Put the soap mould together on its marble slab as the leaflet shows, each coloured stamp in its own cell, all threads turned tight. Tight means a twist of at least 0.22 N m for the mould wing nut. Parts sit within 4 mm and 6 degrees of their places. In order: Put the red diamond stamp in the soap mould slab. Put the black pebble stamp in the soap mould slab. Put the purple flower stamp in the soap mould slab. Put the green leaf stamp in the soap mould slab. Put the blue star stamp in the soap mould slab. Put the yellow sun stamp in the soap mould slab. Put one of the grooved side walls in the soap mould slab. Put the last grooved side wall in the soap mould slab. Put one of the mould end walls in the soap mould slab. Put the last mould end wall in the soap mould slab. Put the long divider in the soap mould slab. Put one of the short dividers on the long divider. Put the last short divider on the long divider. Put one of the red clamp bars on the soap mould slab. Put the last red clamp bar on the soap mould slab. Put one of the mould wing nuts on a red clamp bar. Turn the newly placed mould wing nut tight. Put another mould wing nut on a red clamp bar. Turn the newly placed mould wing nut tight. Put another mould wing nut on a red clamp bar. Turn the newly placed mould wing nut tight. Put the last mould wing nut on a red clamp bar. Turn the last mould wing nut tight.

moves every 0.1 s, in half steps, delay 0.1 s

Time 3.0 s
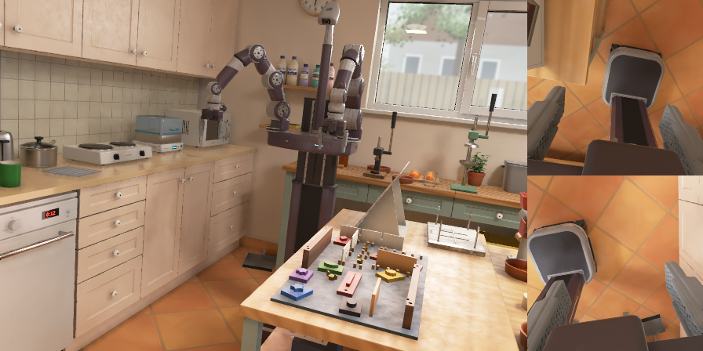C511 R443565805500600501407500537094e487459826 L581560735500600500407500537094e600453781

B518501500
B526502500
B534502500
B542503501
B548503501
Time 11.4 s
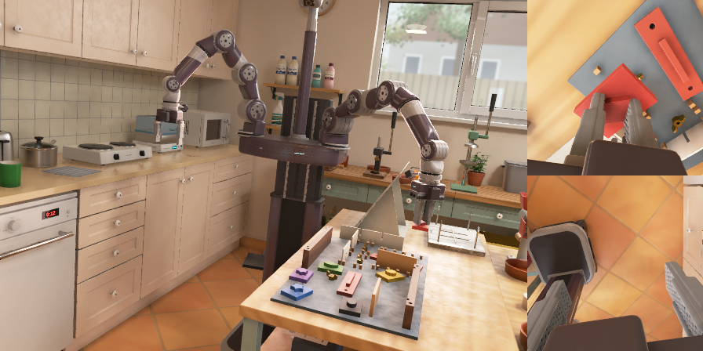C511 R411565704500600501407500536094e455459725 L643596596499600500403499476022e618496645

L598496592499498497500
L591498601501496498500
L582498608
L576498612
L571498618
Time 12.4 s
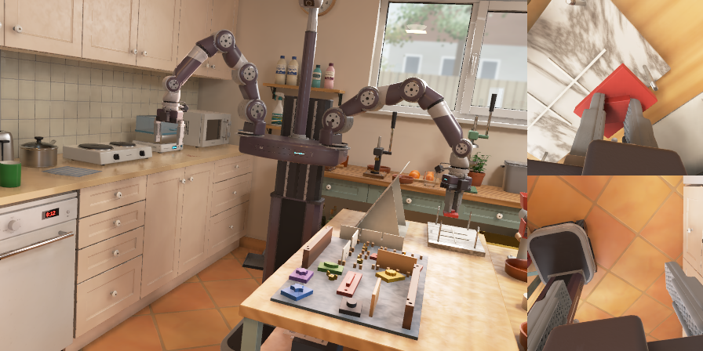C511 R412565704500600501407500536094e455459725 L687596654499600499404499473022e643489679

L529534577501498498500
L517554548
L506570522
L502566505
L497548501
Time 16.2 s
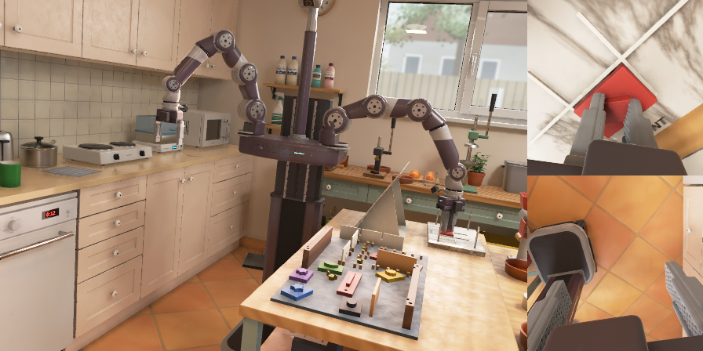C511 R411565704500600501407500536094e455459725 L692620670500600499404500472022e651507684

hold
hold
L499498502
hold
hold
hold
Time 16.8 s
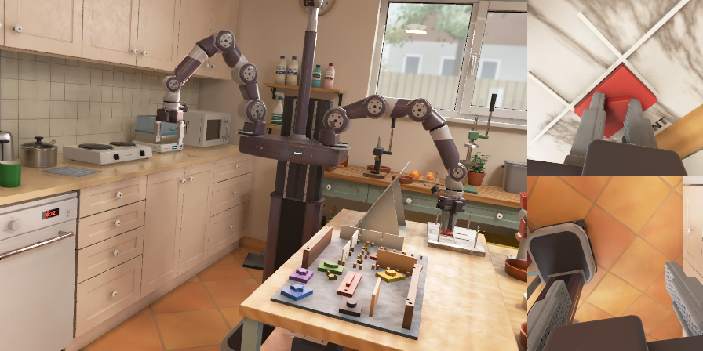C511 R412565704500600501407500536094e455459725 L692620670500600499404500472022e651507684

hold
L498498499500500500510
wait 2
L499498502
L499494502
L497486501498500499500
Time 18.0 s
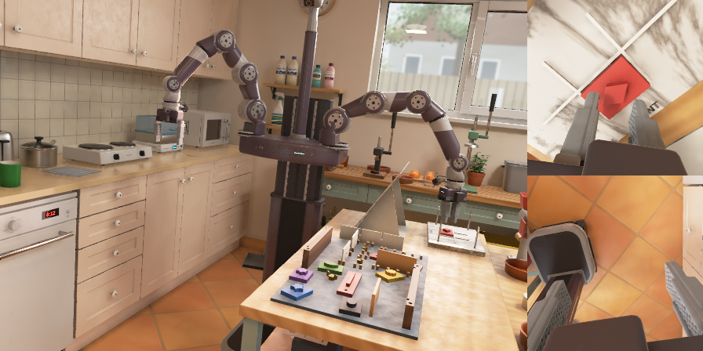C511 R412565704500600501407499536094e455459725 L692607670501600499404500472032e648495685

L497456501
L499476502502500501500
L499490502
hold
hold
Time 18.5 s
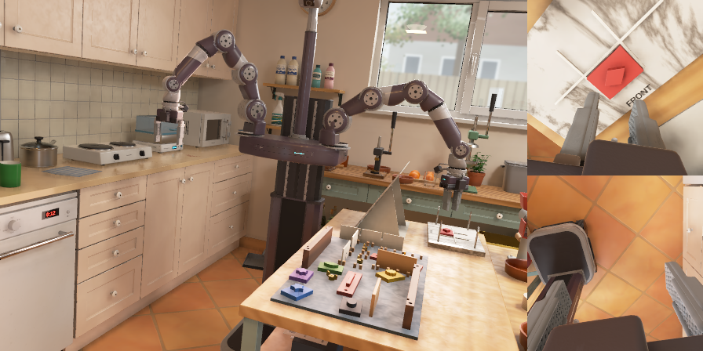C511 R412565704500600501407500536094e455459725 L692599670501600499404500472032e646491686

hold
B505500500
B514499500
L497498496 B523497500
B532496501
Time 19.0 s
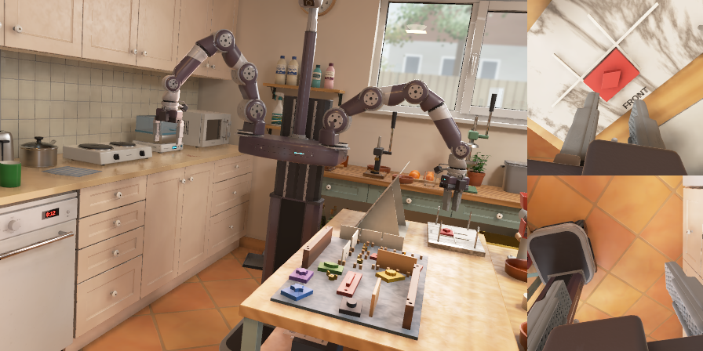C511 R410565700499600500407499536094e452459720 L690599666500600499404500472032e643491681

B541496501
B549495500
B555495500
B559494501
B563494501
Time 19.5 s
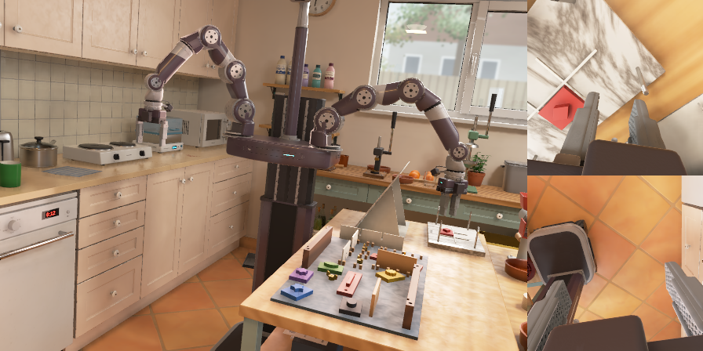C511 R397565674500600500407499536094e440459696 L677599641500600499404500472032e631491656

B566493501
B568493501
B567493501
B566494501
B562494500
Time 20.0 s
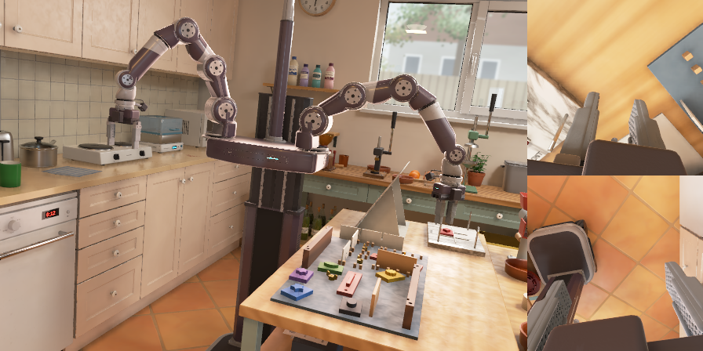C511 R381565644500600501407500536094e426459669 L662599611500600499404500471032e618491630

B558494500
B552495501
B545495501
B537496500
B529497500
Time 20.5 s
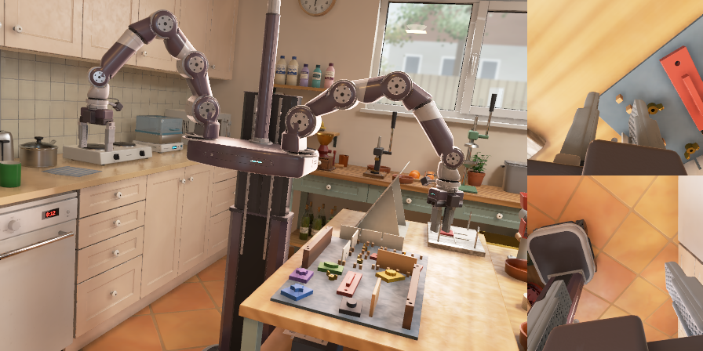C511 R368565617500600501407500535094e413459641 L649599585501600500404500471032e604491603

B520498500
B510499500
hold
hold
hold
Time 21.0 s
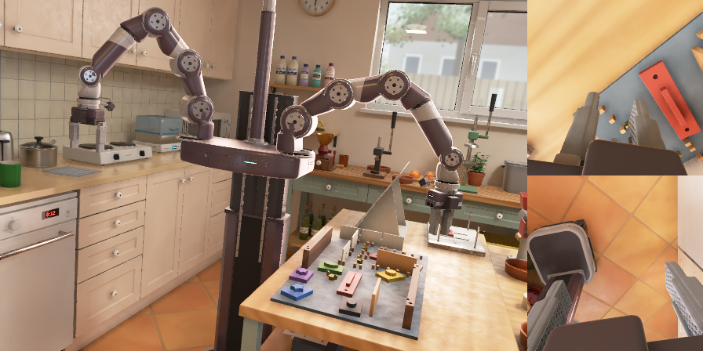C511 R365565612500600500407500536094e409459633 L646599580500600499404500471032e600491595

hold
hold
L483498484500502500506
L468498471500506500500
L443498449500510500500
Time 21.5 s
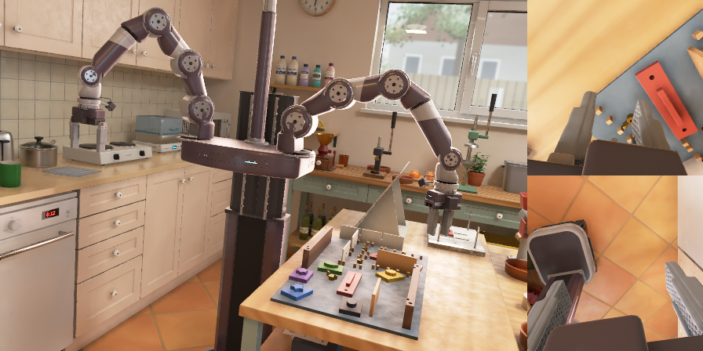C511 R365565611500600501407499536094e408459633 L644599577500600499404500472038e599491594

L424498427500514500500
L412498414502518501500
L409498408500518500500
L408498405499518502500
L408498405499520502500
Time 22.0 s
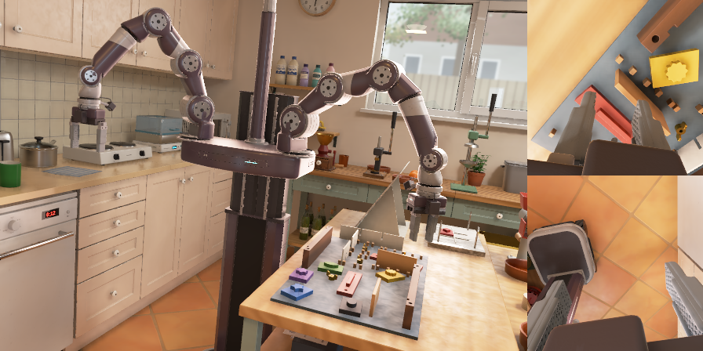C511 R365565611500600501407499536094e408459633 L620599552501600500401501488038e586485577

L409498408499520502500
L410498406499518502500
L408498405499518502500
L408498405497520501500
L410500406497520501500
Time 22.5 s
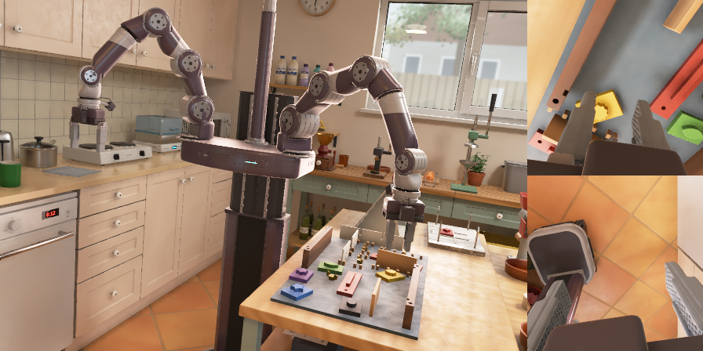C511 R365565611500600501407499536094e408459633 L595599526501600501400501507038e570486562

L411498404499518502500
L411498404499518502500
L412500407497520501500
L423512420497516501500
L438526437499512502500
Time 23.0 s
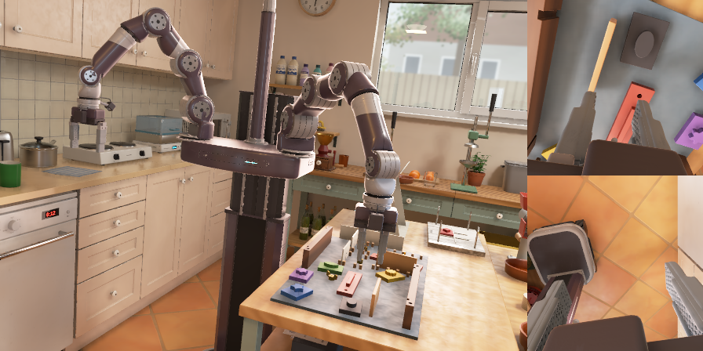C511 R365565611500600501407499536094e408459633 L573600503501600501403501523038e558492551

L463546459499508502500
L484560483497504501500
L497552494
L501534498
L502516501
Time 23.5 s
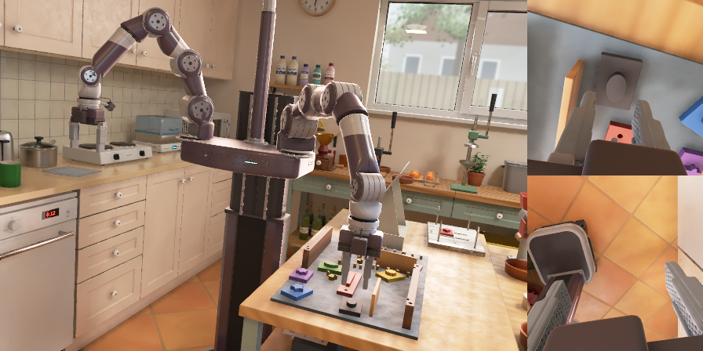C511 R365565611500600501407500536094e409459633 L566613495501600500404500527038e553507543

hold
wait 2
L501498503
L503498504
hold
hold
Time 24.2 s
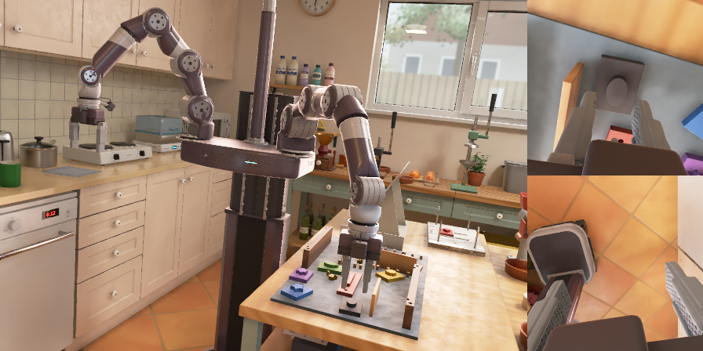C511 R365565611500600501407500536094e408459633 L566614495501600500404501527038e553507543

L501498503
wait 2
L499506502
L499514502499502502500
L497526501
L498534499
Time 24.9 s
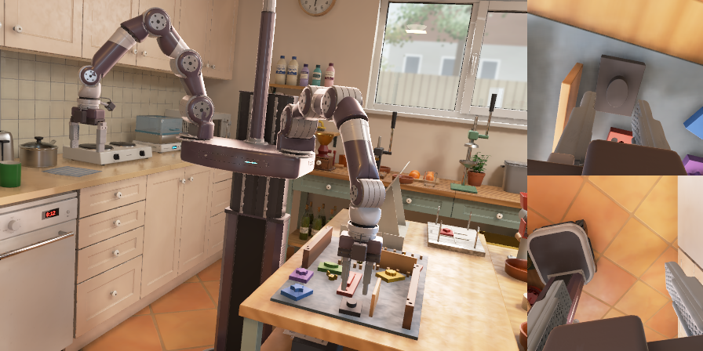C511 R365565611500600501407500536094e408459633 L566616495500600500404500528038e553509543

L497530501499500502500
L497522501
L499514502
L499508502
hold
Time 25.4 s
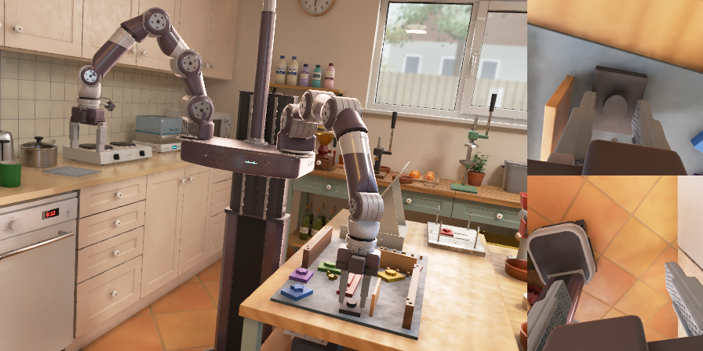C511 R365565611500600501407500536094e408459633 L566624495499600500404499528038e553516542

hold
L501498503
hold
L501498503498500499462
hold
hold
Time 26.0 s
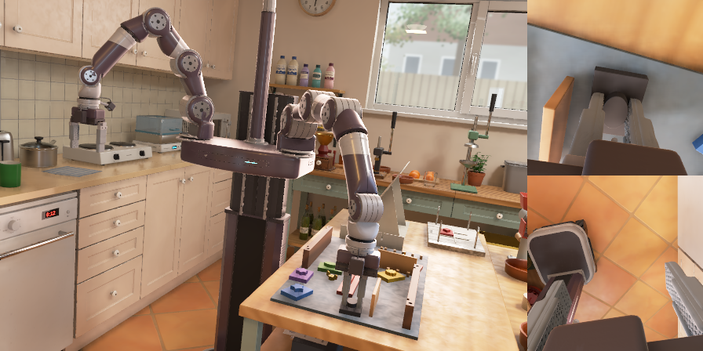C511 R365565611500600501407500536094e408459633 L566624495500600499404500528023e553515542

hold
L499496502
L499484502
L501466503
L501440503
L501416503
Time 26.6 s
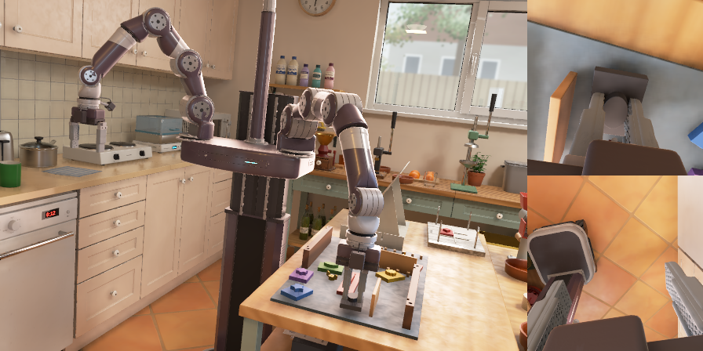C511 R365565611500600501407500536094e409459633 L566617495500600499404500528023e553509543

L503406506
L509410516
L529430539
L553456563
L572478585502502501500
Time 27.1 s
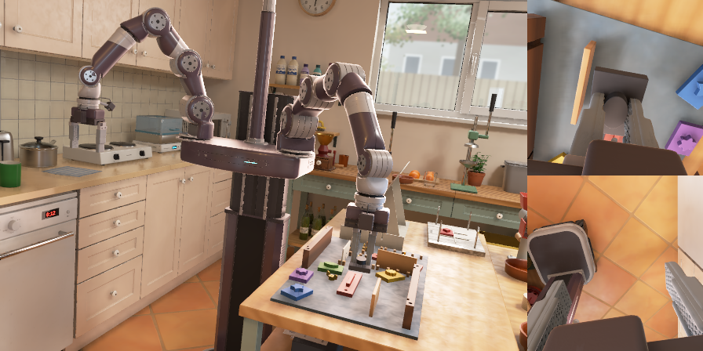C511 R365565611500600501407500536094e408459633 L572597502499600498404500528023e556491551

L584492602
L590498608
L590498608
L590498608
L590500608
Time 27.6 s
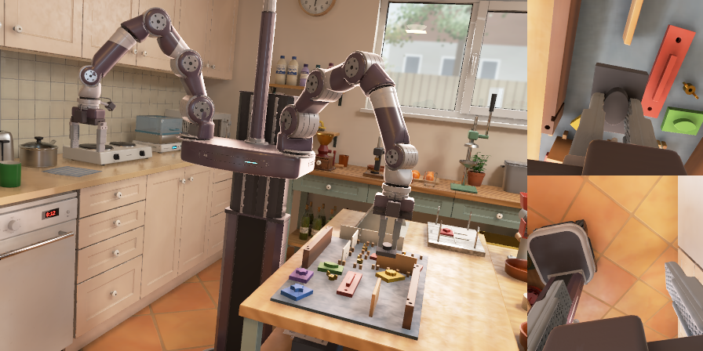C511 R365565611500600501407500536094e408459633 L596596530499600498404499529023e571483566

L590500608503502499500
L589500609
L590498608
L590498608
L590498608502502496500
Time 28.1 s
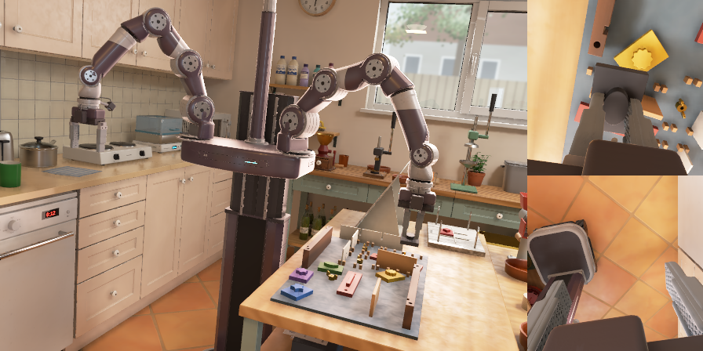C511 R365565611500600501407500536094e408459633 L621596559499600499405499530023e586482583

L592500607
L591500606
L590500608
L590500608
L591500606
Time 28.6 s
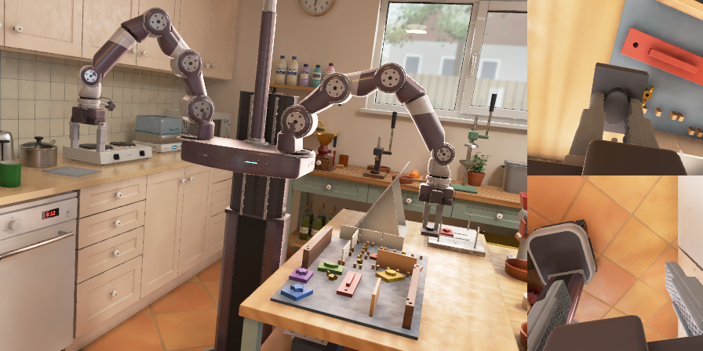C511 R365565612500600500407500536094e408459633 L645596588499600499405500531023e599488601

L588500602501502498500
L580500596
L560500574
L538498548
L517498523
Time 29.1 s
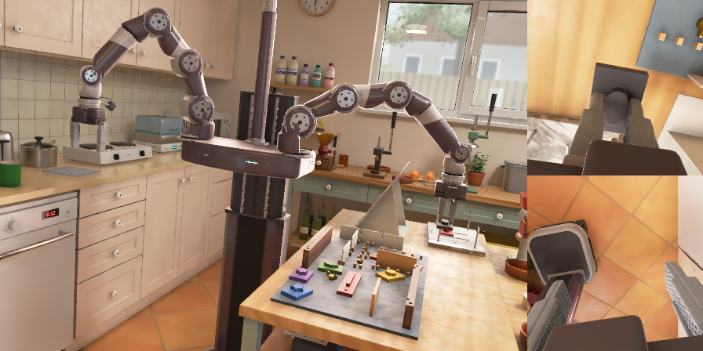C511 R366565612500600500407500536094e408459633 L663597610499600499405500532023e607498613

L505498507
hold
hold
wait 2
L496498498
hold
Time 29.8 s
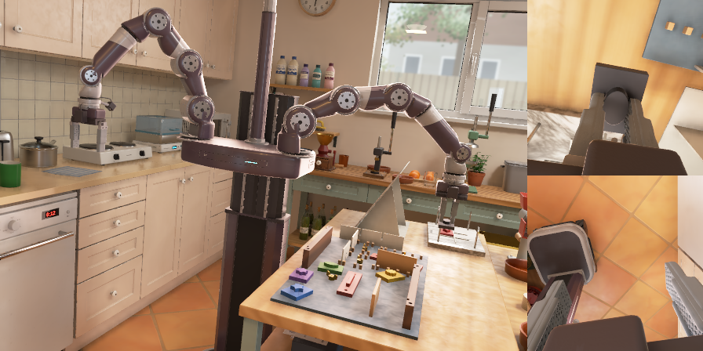C511 R365565612500600500407500536094e408459633 L664597611500600499405501532023e607499614

hold
L498498499
hold
hold
B497500500
B487502500
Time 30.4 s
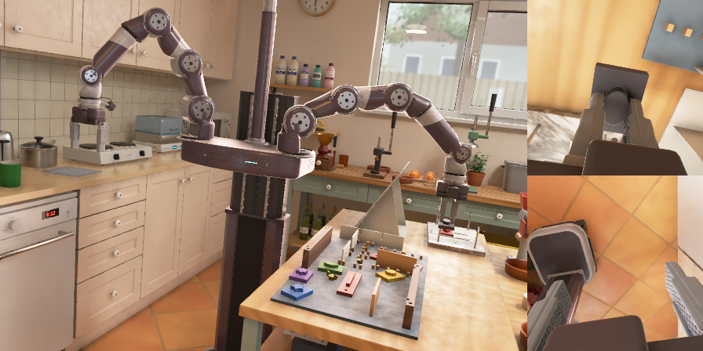C511 R365565612500600501407500536094e409459633 L664597611500600499405501532023e607499614

B473503499
B461505498
L504500514 B451506498
B445506499
B442507499
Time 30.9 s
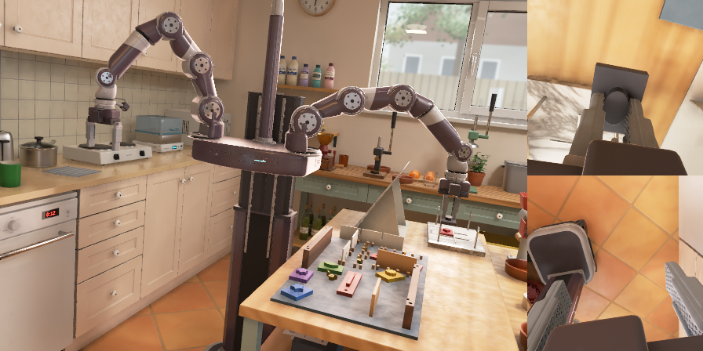C511 R376565633500600500407499536094e419459654 L675597630500600499405500532023e617499633

B444507498
B450506498
B459505499
B470503499
B484502499
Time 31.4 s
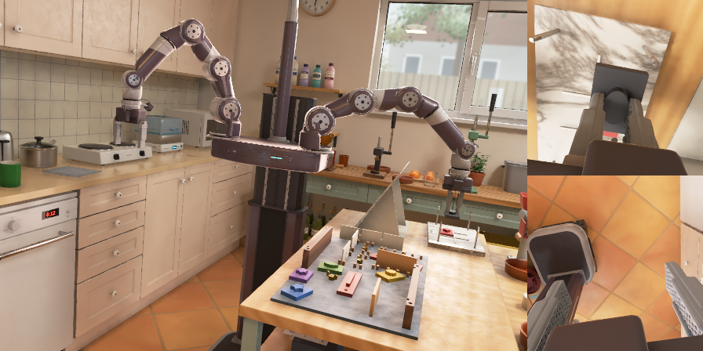C511 R388565656499600500407499537094e430459676 L687597652500600498406500533023e629499654

hold
hold
hold
hold
hold
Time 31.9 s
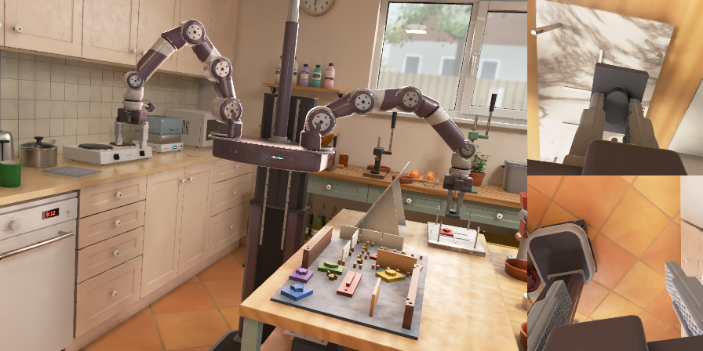C511 R388565656500600501407500537094e431459677 L686597651500600499406501533023e630499655

hold
hold
hold
hold
hold
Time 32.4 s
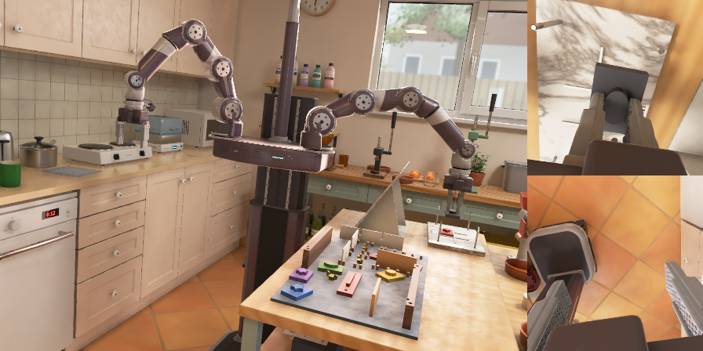C511 R388565656500600501407500537094e431459677 L687597652500600499406501533023e630499655

L499508502
L499520502
L499536502
L497548501
L497556501
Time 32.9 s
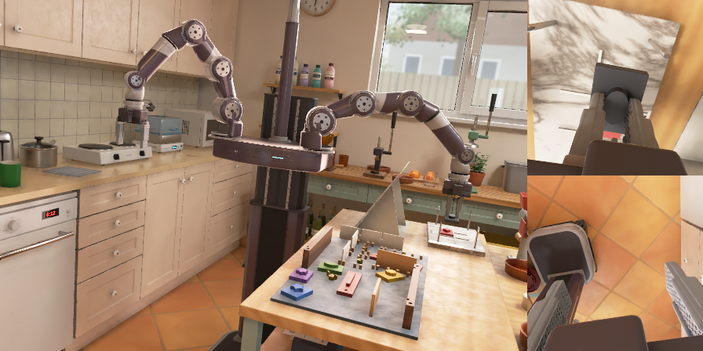C511 R388565656500600500407500537094e431459677 L687605652500600499406500533023e631505656

L499552502
L499540502
L497524501
L497510501
hold
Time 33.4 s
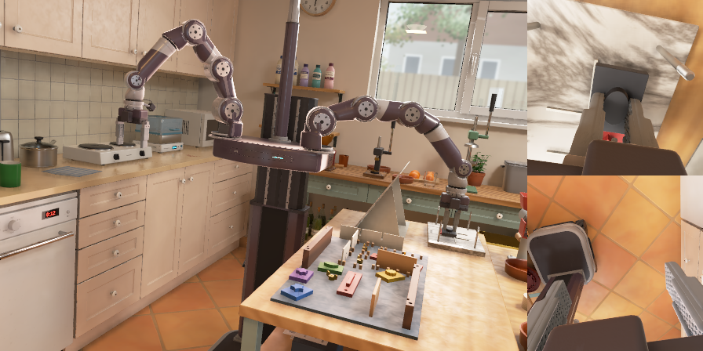C511 R388565656500600500407500537094e431459677 L687615652500600499406500533023e633512656

hold
hold
L496508503495498502500
L494520506492498502500
L497520505495498502500
L498514504
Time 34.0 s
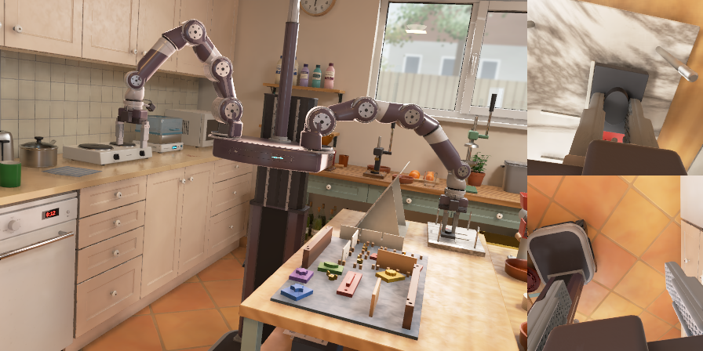C511 R388565656500600501407500537094e431459677 L686618653499600495405500532023e634515657

L500508500
L500506500
L500502500
L499500502
L499500502
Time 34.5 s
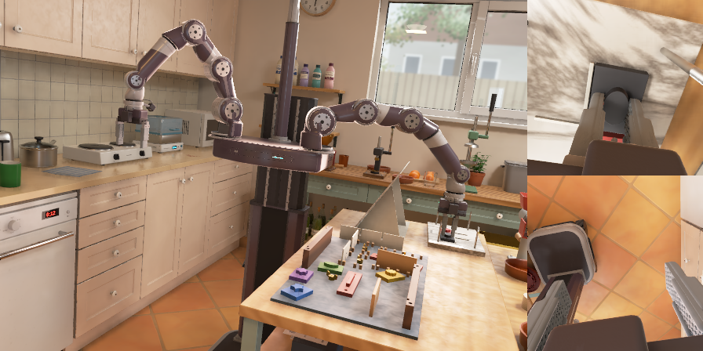C511 R388565656500600501407500537094e431459677 L686620653499600495405500531023e634517658

hold
L500500500
hold
L500500500500500500510
hold
L500500500501500498500
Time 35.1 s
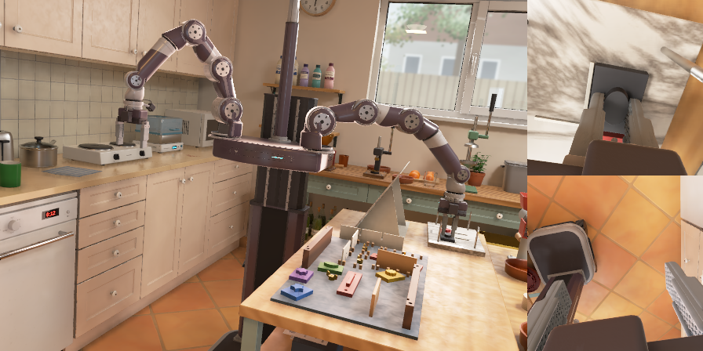C511 R388565656500600500407500537094e431459677 L687620653498600494405500531033e634518658

hold
L497496501
L497484501
L498466499
L496440498
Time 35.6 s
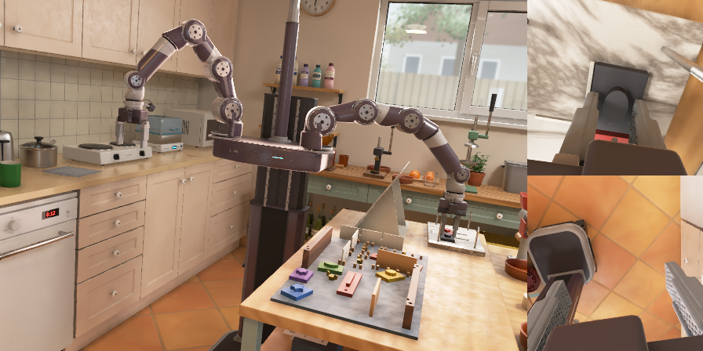C511 R388565656500600501407499537094e431459677 L687619653499600495405501531033e634516658

L495422497
L483422484
L471434466502500501510
L451458439504500500500
L433478414507500499500
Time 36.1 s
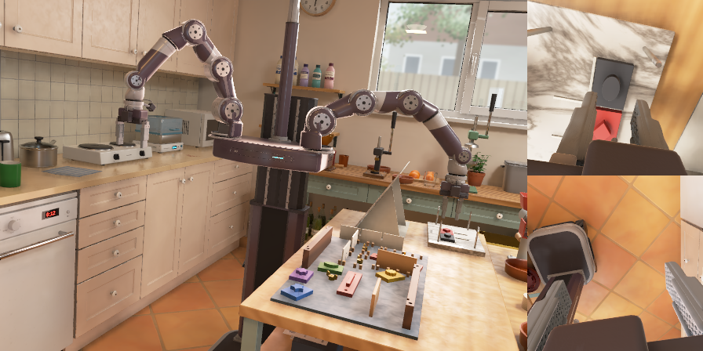C511 R388565657500600500407499537094e431459677 L683600648500600496405501531043e628497653

L422492401
L415498397503502499500
L409500399
L408498400
L406498404499502502500
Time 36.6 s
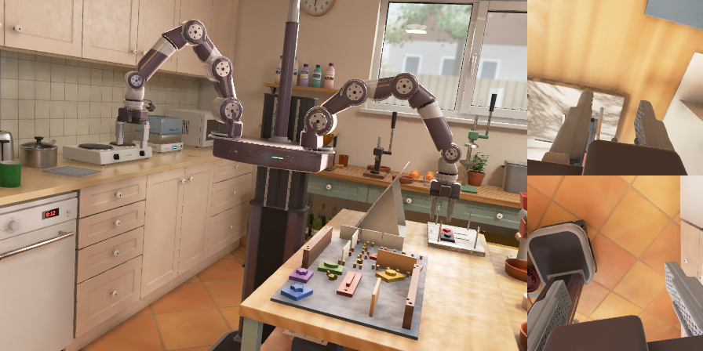C511 R388565656500600501407499537094e431459677 L661599621502600500405501532043e617487635

L405500406
L405500406
L403498407
L399500409498502504500
L399500414
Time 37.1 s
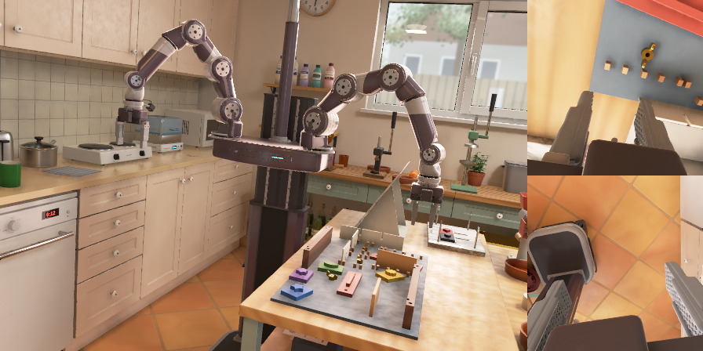C511 R388565656500600501407499537094e431459677 L635599594501600500406501533043e602483618

L398498415499502502500
L395498416
L393500420
L391500423
L391500425498502504500
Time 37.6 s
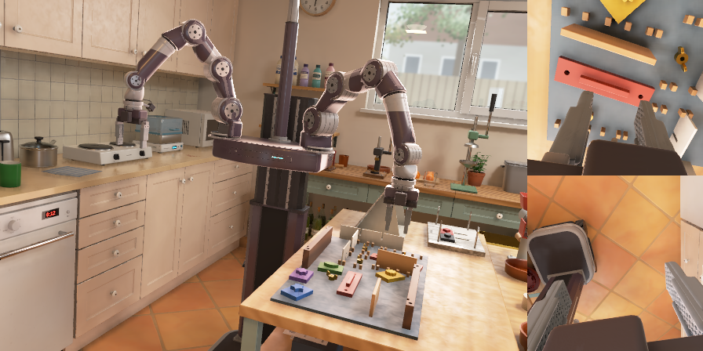C511 R388565656500600501407499537094e431459677 L607599571501600500406501534043e585484604

L389500428
L386498429497502501500
L384498433
L383500435
L381500438498502504500
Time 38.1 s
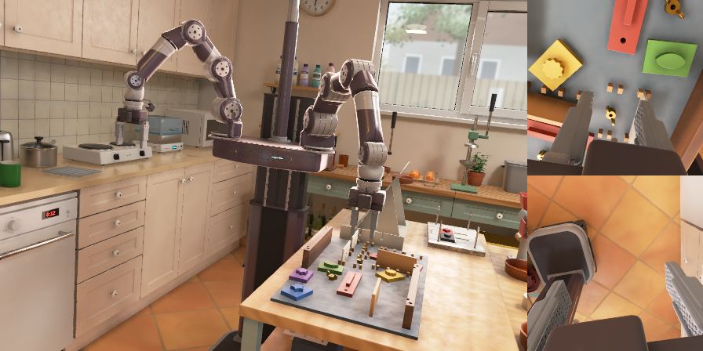C511 R388565656500600501407499537094e431459677 L576599551501600500406501535043e565488594

L381500443
L381502447
L394512456499502502500
L415526468
L447548480
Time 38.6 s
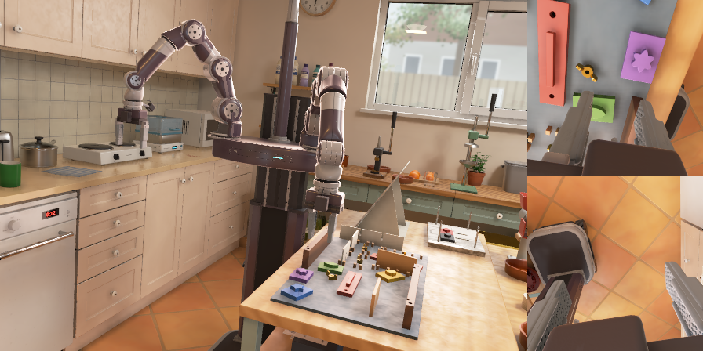C511 R388565656500600501407500537094e431459677 L547600538501600500407500537043e551495589

L477562492
L492552498
L500536500
L502518501
hold
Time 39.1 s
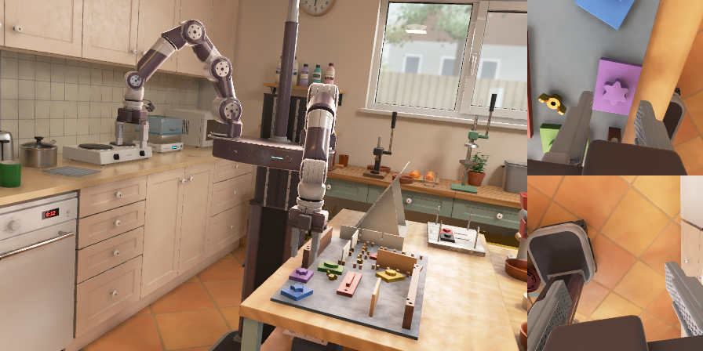C511 R388565656500600501407500537094e431459677 L540613535500600500407500537043e546507585

hold
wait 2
L504498502
hold
L503498504
hold
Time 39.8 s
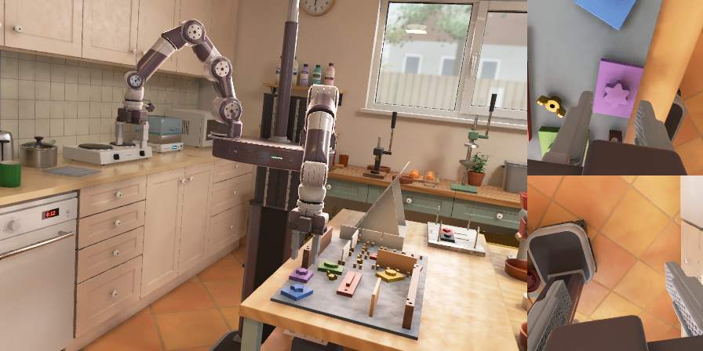C511 R388565656500600501407500537094e431459677 L540614535500600500407500537043e546507585

hold
hold
L501506503
L501516503
L501526503
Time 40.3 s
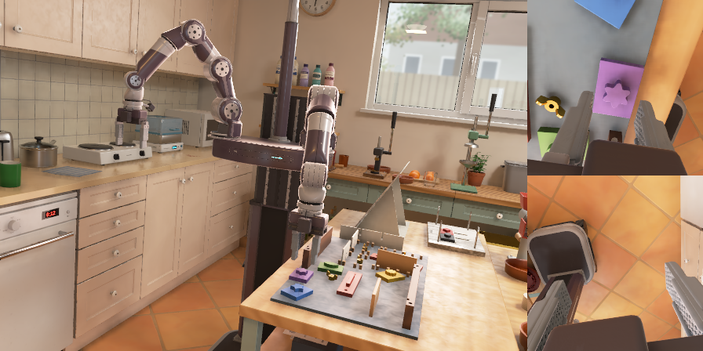C511 R388565656500600501407500537094e431459677 L540615535500600500407500537043e546508585

L500532504
L500530504
L501524503
L502514501
L501508503
